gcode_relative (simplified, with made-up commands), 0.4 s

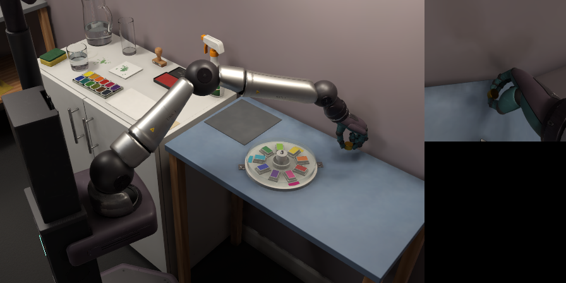R 780 -140 45, 0 0 -100, 92 -40 0, 20, tips 15 30 124, 24 65 125, 6 64 125, -10 40 60, -21 39 55. Base. Camera -180 -966 1006, 39 68 -62, 87 -50 0

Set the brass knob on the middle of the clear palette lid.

G91 G1 X-13.9 Y-3.5 Z19.9 A0.4 B-0.2 C16.3 S4.8
M100 (thumb) 0.6 6.0 -2.5
M100 (index) -1.0 -1.3 -0.9
M100 (middle) 0.1 -1.2 -0.9
M100 (ring) 0.1 0.8 -2.7
M100 (little) -1.0 1.5 -2.7
